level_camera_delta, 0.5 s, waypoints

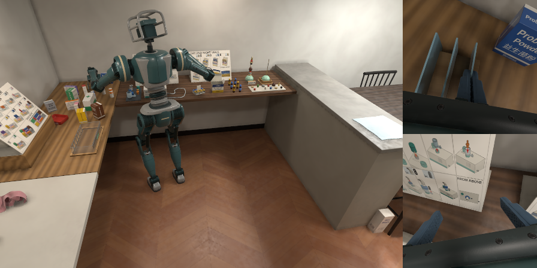R -227 789 2212, -37 76 53, 81 -1 58, 110. L -987 924 2113, -23 78 58, 93 0 37, 2. Base. Camera 1776, 0 58 81, 100 -1 0

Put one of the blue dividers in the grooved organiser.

R500500500 L494408487500493500498 B500500500
